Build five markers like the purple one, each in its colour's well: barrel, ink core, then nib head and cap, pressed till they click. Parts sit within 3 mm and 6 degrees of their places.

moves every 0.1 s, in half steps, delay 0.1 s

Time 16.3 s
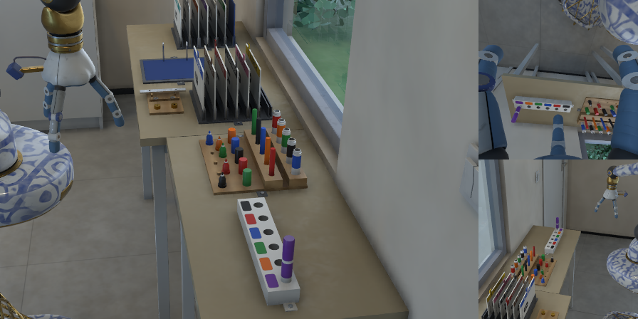C529 R426643529501600500522500598142t500418647i571541647m429541647e356563567

hold
B503503500
B512512500
B523523500
B532531500
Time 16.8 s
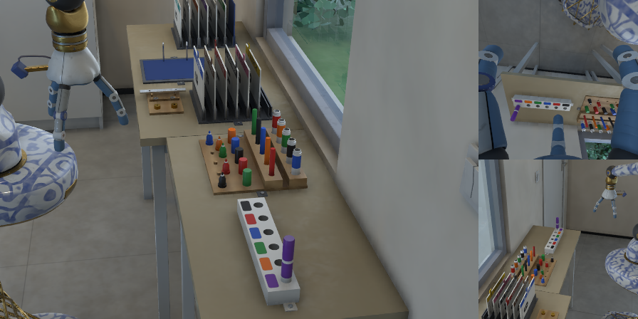C529 R432643533501600500522500598142t500418647i571541647m429541647e362563571

B537536500
B538536500
B534533500
B527526500
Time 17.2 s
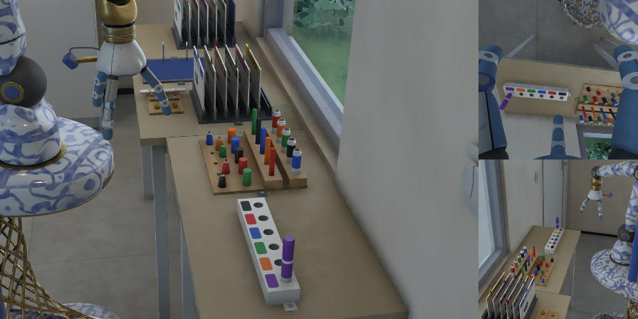C529 R452643545500600500522500598142t500418647i571541647m429541647e381563583

B516516500
B506506500
hold
hold
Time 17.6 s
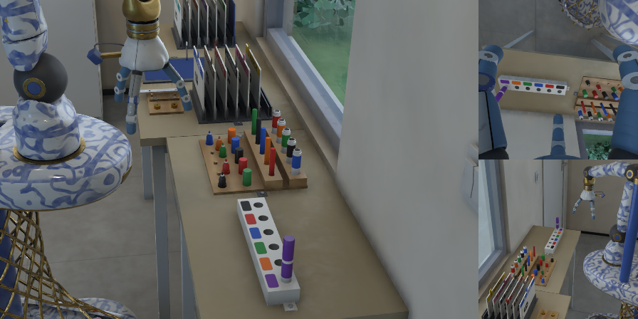C529 R456643548501600500522500598142t500418647i571541647m429541647e386563586

hold
hold
hold
R506486508t500504500i497498500m503498500
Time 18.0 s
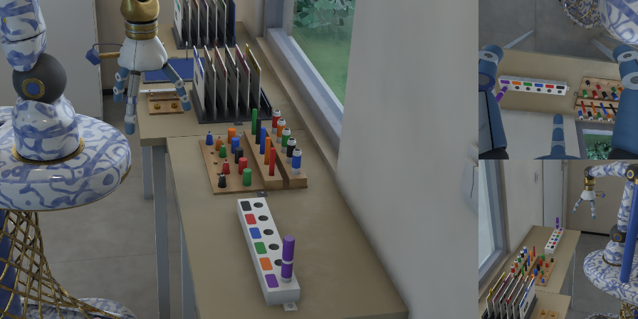C529 R456643548501600500522500598142t500418647i571541647m429541647e386563586

R515476519500502500500t500509500i492495500m508495500
R530484539t500512500i490494500m510494500
R544500558500502500500t500510500i491495500m509495500
R554516571500502500500t500507500i491495500m509495500
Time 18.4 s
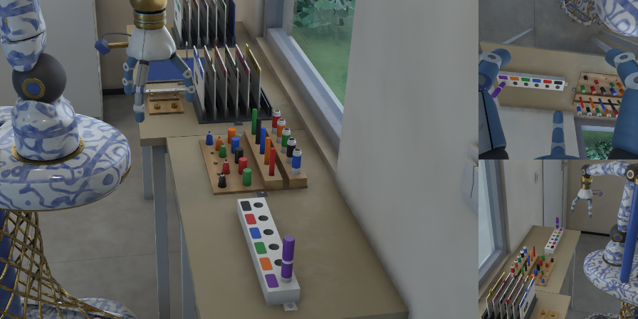C529 R461640554501600500523500597126t500429647i562535647m438535647e387563586

R556526577500502500500t500505500i491495500m509495500
R556532577t500505500i491495500m509495500
R559534577502502499500t500506500i491495500m509495500
R557534578502504499500t500507500i491495500m509495500
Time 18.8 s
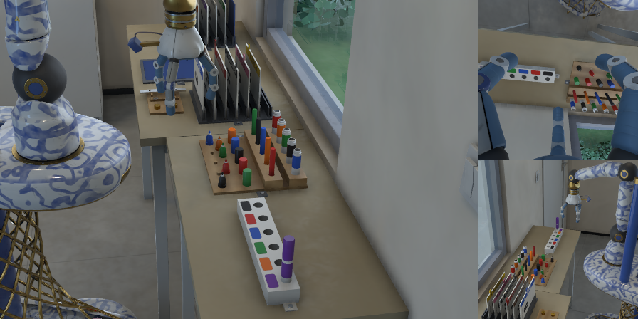C529 R474646571500600499524501597105t500436647i551530647m449529647e395562588

R556534577t500508500i491495500m509495500
R558534576502502499500t500508500i490494500m510494500
R559534577502504499500t500508500i490494500m510494500
R559534577t500508500i490494500m510494500
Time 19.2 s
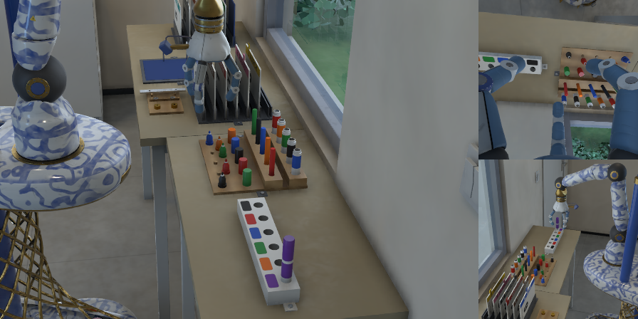C529 R487653588499600500527501596082t500446647i540523647m460523647e409563591

R556534577501502497500t500508500i489494500m511494500
R558534576501502497500t500510500i489494500m511494500
R559534577502502499500t500512499i495497499m505497499
R559534577502502499500t500512499i495497499m505497499
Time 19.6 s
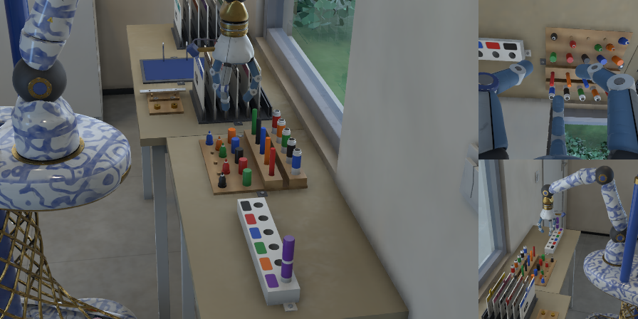C529 R500661605500600499529501596056t500457647i528516647m472516647e423567597

R558534576501504497500t500512500i497498500m504498500
R558534576t500504499i493496498m507496498
R561534576502502499500t500518494i475485488m525485488
R561536576500502500500t500503500i499500500m500500501e559552548
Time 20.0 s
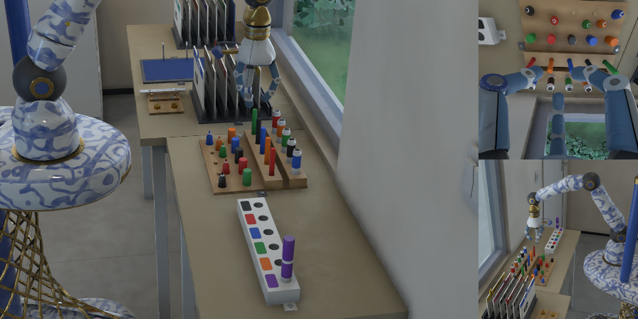C529 R515669624499600500531500595030t500472645i518510644m482510644e441578606

R558536576499502498500t500511497i489494495m510494495
R557540574501504497500t500495503i513507505m487507505
R554546569m491505503
R544552554502502499500m490506504
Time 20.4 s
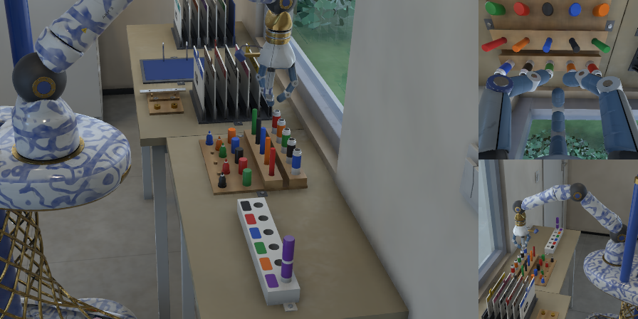C529 R526677639499600499533501594025t500476645i516509644m483509644e451588614

R530554536i505503502
R516544517501502497500
R507530505
R503514501
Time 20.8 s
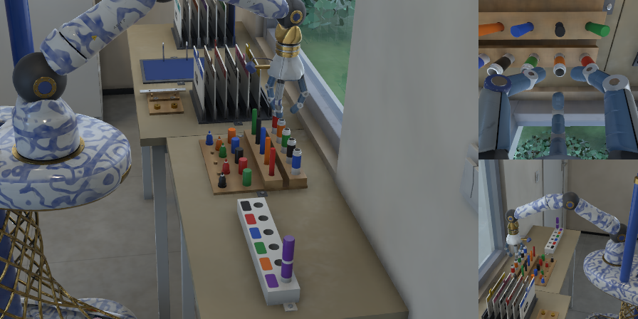C529 R532688646500600500534500594039t500473646i524514647m477513646e459600620

hold
hold
hold
hold
R497522499t500505500i495497500m505497500
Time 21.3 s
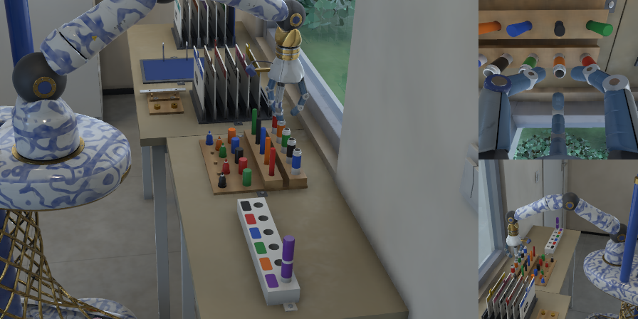C529 R532689646500600500534500594039t500473646i524514647m476513646e459600620

R494542501t500511500i490495500m509495500
R496546500t500512500i489494500m510494500
R498538501t500502500i498499499m502499499
R500520500t500506497i491495496m509495496
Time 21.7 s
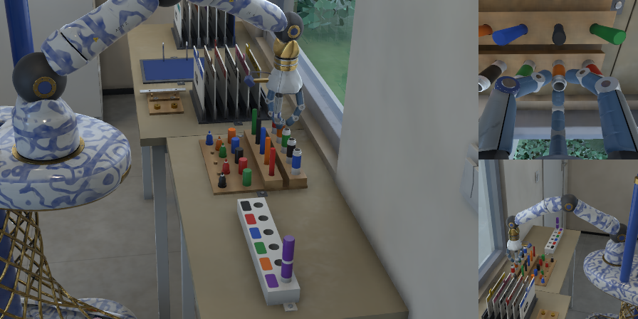C529 R531698646500600500534500594019t500483647i516509647m484509647e461603621

Rt500503499i495497498m504498498
R499500498t500509497i489493496m511494496
Rt500514494i483490491m516491491
R500500500t500515493i481489489m518490490
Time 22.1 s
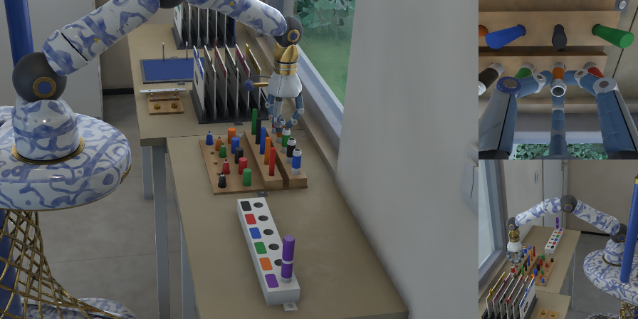C529 R531698646500600500534500594016t500484646i514508646m487508646e461603621

hold
R500498500
R500484500
R500466500
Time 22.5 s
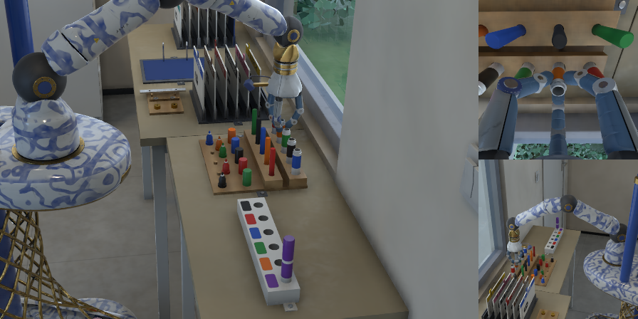C529 R531698646500600500534500594015t500484646i513508646m487507645e461603621

R500444500
R501424497
R499412480
R498412458
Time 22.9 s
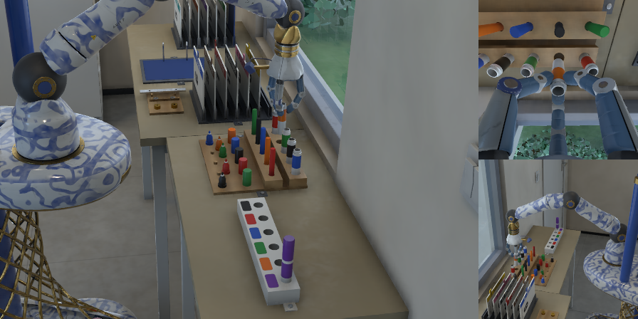C529 R531684645500600500534500594015t500485646i513508646m487507645e458599619

R498432431
R495456410e480464463
R496474398
R496486394
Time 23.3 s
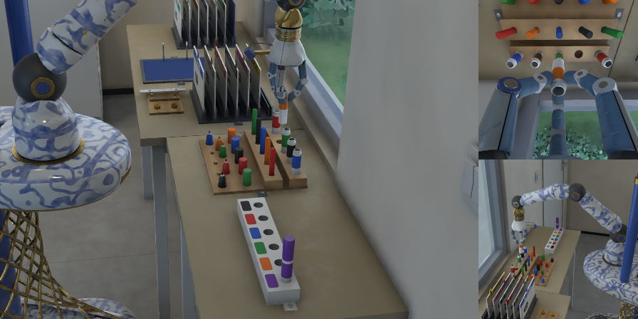C529 R530671626500600500534500594015t500485646i513508646m487507645e452588609

R495496392
R495502392
R496506394
R496508394i482488488
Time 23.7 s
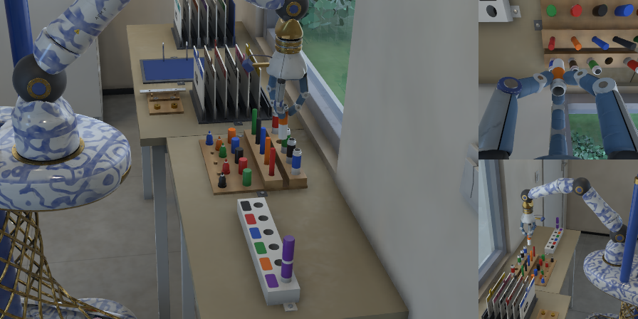C529 R529671605500600500534500594015t500485646i513508646m487507645e451585602

R495508392
R495508392
R496510394
R496510394
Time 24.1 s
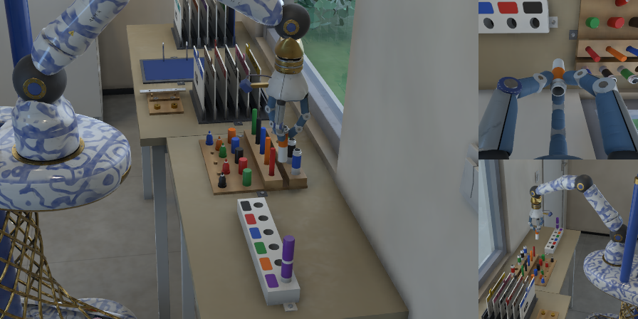C529 R527673578500600500534500594015t500484646i513508646m487507645e451584589

R496510394
R496508394e510512463
R496510394
R496510394
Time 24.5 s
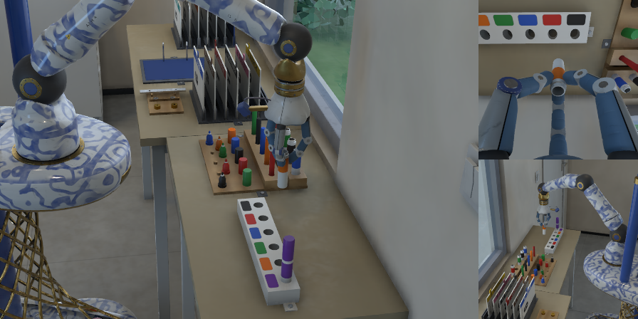C529 R526675557500600500534500594015t500484646i513508646m487507645e452586582

R496510394
R496510394
R494516395
R496524398
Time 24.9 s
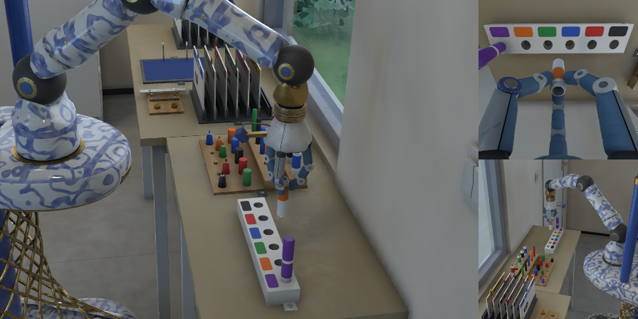C529 R525677533500600500534500594015t500484646i513508646m487507645e455591571

R497534418
R498542440
R498538470499502498500
R499530489
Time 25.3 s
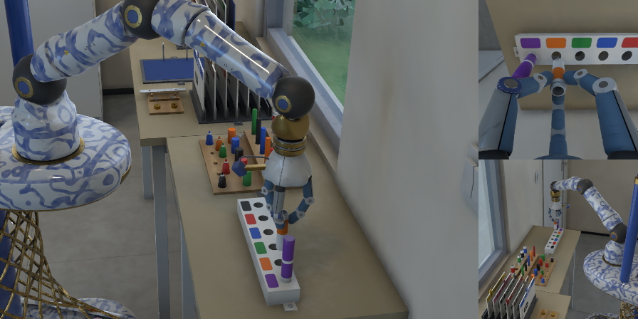C529 R523686517500600500535500594015t500484646i513508646m487507645e458600560

R500514500
hold
hold
hold
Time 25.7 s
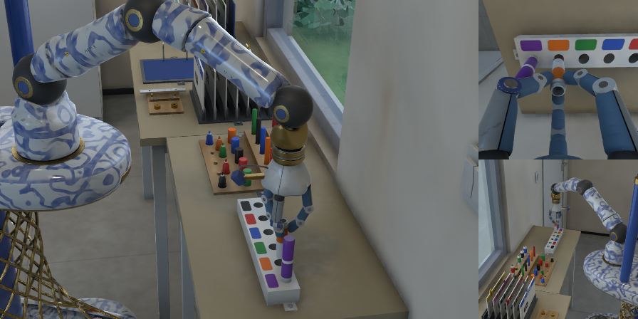C529 R524688517500600500535500594015t500484646i513508646m487507645e458601559

R497508499
R497516499
R498514501
R500510500
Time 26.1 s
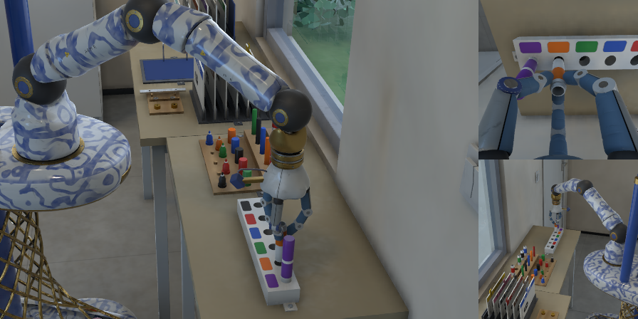C529 R523691517500600500535500594015t500484646i513508646m487507645e459601559

R500510500
R500516500
R500524500
R501532502
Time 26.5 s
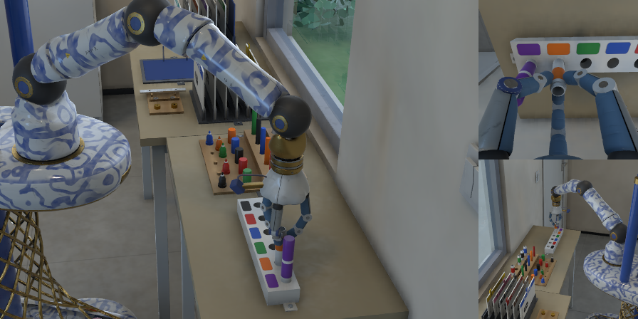C529 R523694517500600500535500594015t500484646i513508646m487507645e459602559

R501530502
R503524501i482487488m516491491
R502512499
hold
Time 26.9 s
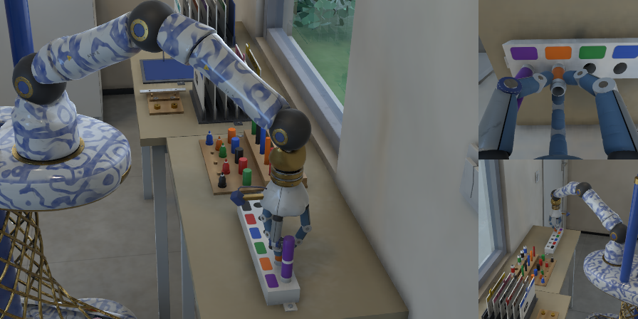C529 R524699517500600500535500594015t500484646i513508646m487507645e461605558

hold
R500500500t500507497i491493495m508495496
Rt500499500i499500500m501500500
Ri501500500m499500500
R500496500t500499500i501501500m499501500
R500480500t500499500i501501500m498501500
R499460503t500498500i502501500m498501500
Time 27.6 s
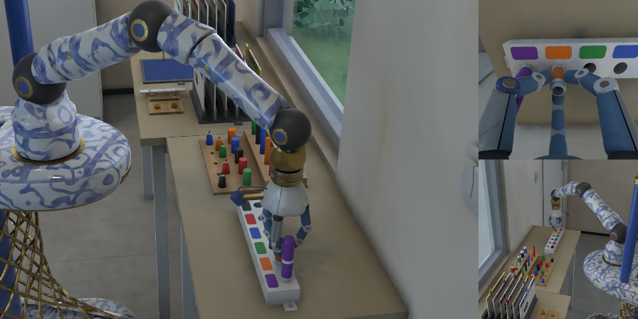C529 R524699517500600500535500594019t500482647i515509647m486508646e461605558

R499440512t500491500i508504500m492504500e491474516
R502430526i508504500m492505500e489468526
R505440556e488462538
R505460586i503502500e488458549
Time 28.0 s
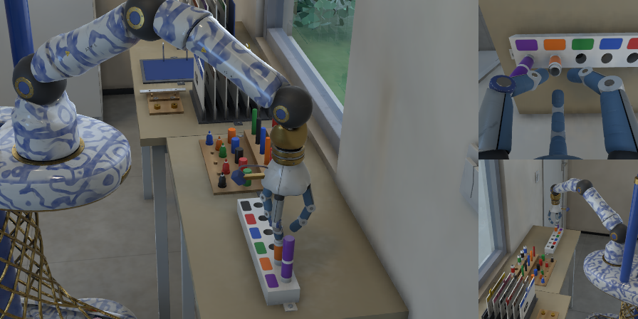C529 R524687519500600500535500594032t500475647i521512646m480511646e458599562

R506482601501498502500t500499500
R507496607
R507500607
R507500607
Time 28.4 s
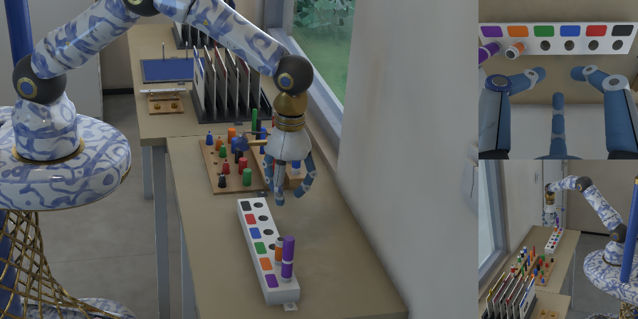C529 R526682544500600500534500594039t500473647i524513647m477514646e456590576

R507500607
R507500607
R507502607
R507500607
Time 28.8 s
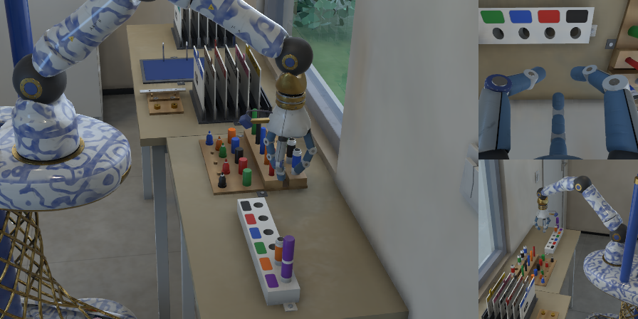C529 R528682567500600500534500594039t500473647i524514647m477514646e455588586

R507500607
R507500607e500502552
R507502607
R507502607
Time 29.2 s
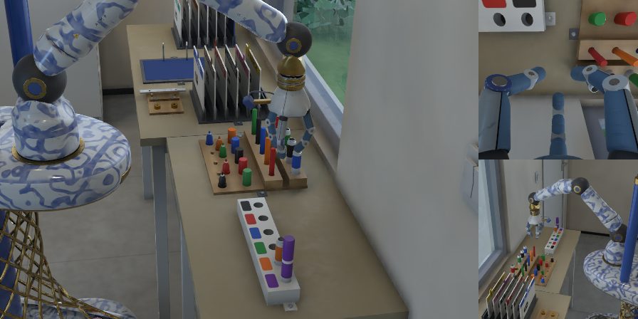C529 R530682588500600500534500594039t500473647i524514647m477514646e455588594

R506500605
R506500605
R509500606
R507504603500500500500
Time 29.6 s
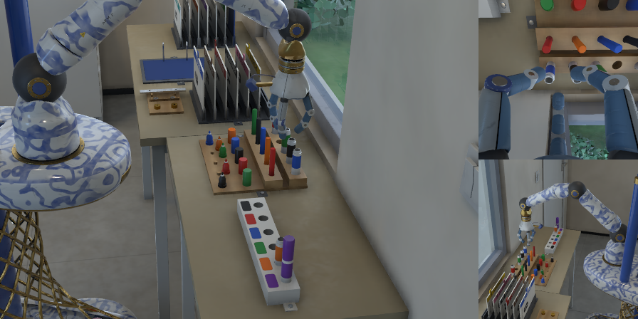C529 R531683612500600500534500594039t500473647i524514647m477514646e456590605

R505516586
R504528563
R503532535
R501528511
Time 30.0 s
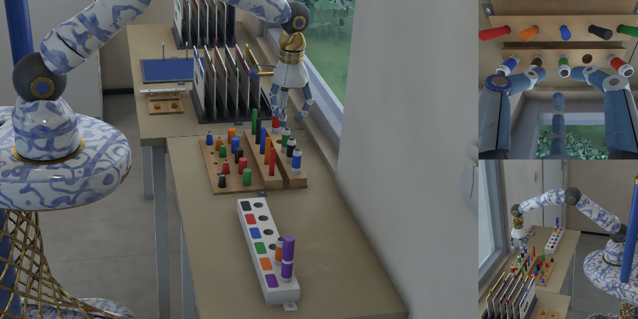C529 R533687632500600500534500594039t500473647i524514647m477514646e459597614

R500516500
hold
hold
hold
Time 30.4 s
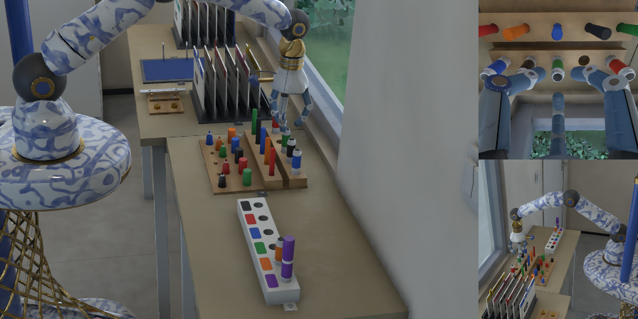C529 R533690633500600500534500594039t500473647i524514647m477514646e460598614

hold
R501518497t500503500i498499500m501499500
R501536497t500509500i493496500m506496500
R502540499t500512500i490494500m509495500
R500532500t500511500i489494500m510495500
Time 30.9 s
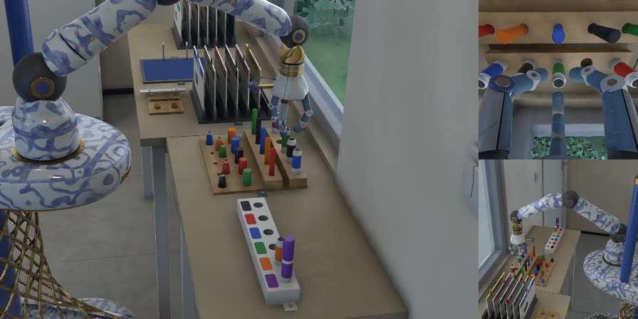C529 R533695633500600500534500594030t500478647i520512647m479512646e461600614

R499518498t500505500i495497500m504498500
Rt500501500
Rt500506497i492496496m506496497
Rt500512494i485492491m514492492
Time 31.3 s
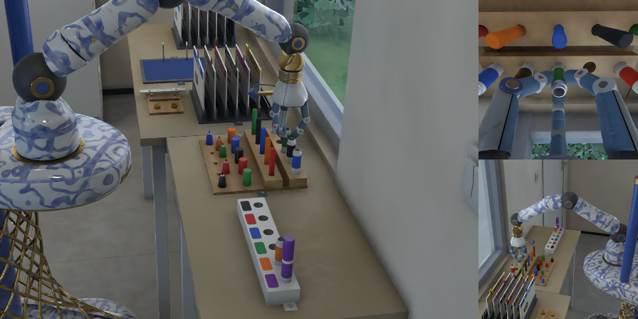C529 R533698633500600500534500594018t500484647i515508647m484509647e462601614

Rt500516492i480489488m519489489
Rt500514492i482489488
R500496500t500513493m519490489
R500484500
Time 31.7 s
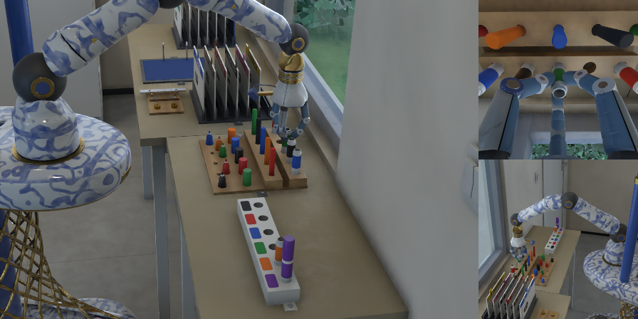C529 R533699633500600500534500594014t500487646i513508646m485508646e462601614

R500468500i483489489
R500444500
R501424497e479472500
R497414481
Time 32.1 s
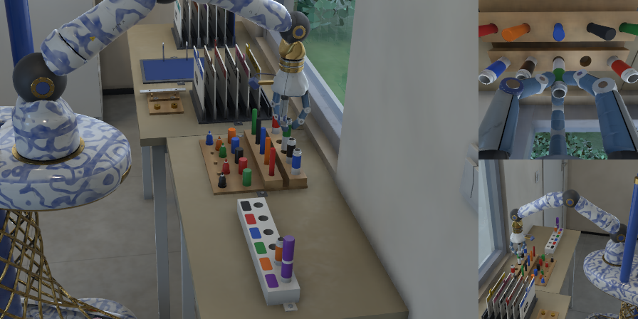C529 R533687632500600500534500594014t500487646i513508646m485508646e459597614

R496414462
R493434431
R491458410m520491489
R490478399
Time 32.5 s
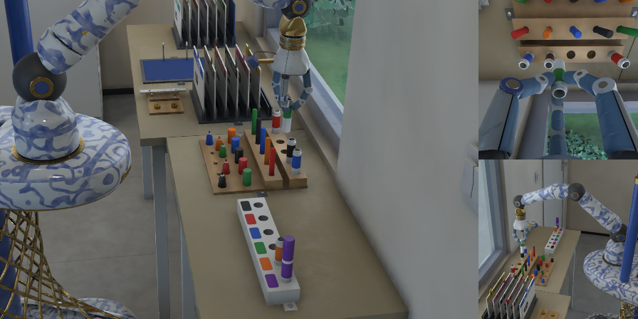C529 R532673621500600500534500594014t500487646i513508646m485508646e455590609

R490490395
R490500395
R490506395
R490510395
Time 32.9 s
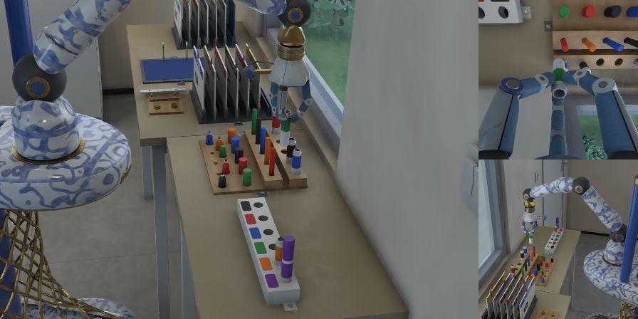C529 R529672595500600500534500594014t500487646i513508646m485508646e451584597

R490512395
R488512396e500500466
R488512396
R490514395
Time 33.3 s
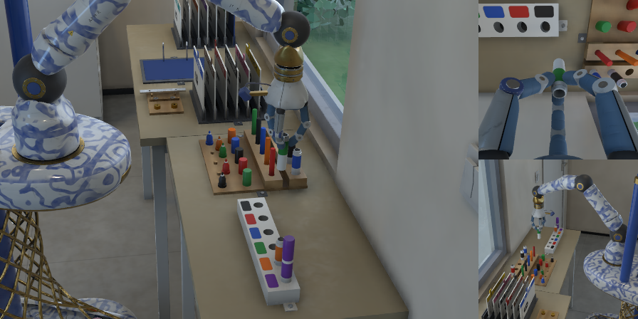C529 R526675572500600500534500594014t500487646i513508646m485508646e451584588

R490514395
R489514397
R489516397
R490520396499500498500i482490489m520492488
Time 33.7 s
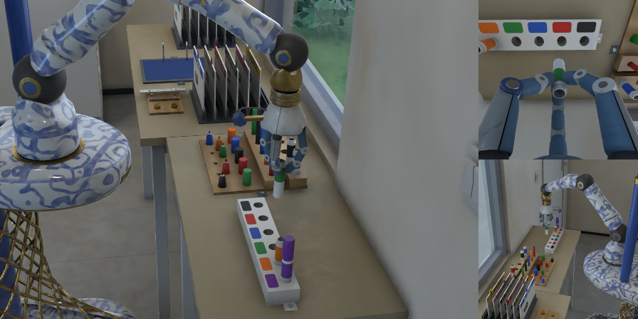C529 R523678548500600500534500594014t500487646i513508646m485508646e453587577

R491526401
R492536421
R493544445
R496540471
